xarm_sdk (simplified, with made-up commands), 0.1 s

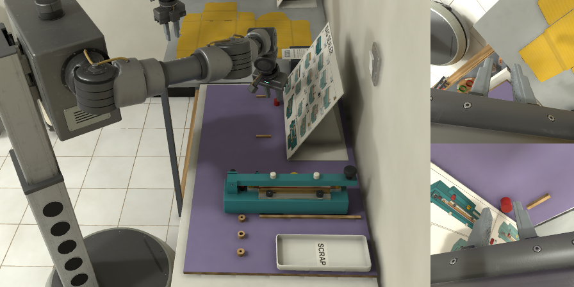R 703 -61 876, 27 17 -95, -51 86 1, 33. L 510 341 984, 0 0 -100, 99 11 0, 28. Base. Camera -142 -1332 1973, 33 68 -65, 88 -47 -6
right.set_servo_cartesian([702.8, -61.3, 875.9, 179.2, 18.9, -149.9])
right.set_gripper_position(255)
left.set_servo_cartesian([510.3, 341.0, 984.5, 179.9, -0.1, 96.5])
left.set_gripper_position(219)
base.move(0.0, 0.0, 0.0)

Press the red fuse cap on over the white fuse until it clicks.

right.set_servo_cartesian([715.3, -48.7, 874.3, 180.1, 20.3, -151.7])
left.set_servo_cartesian([510.0, 340.6, 984.7, 179.9, -0.1, 96.5])
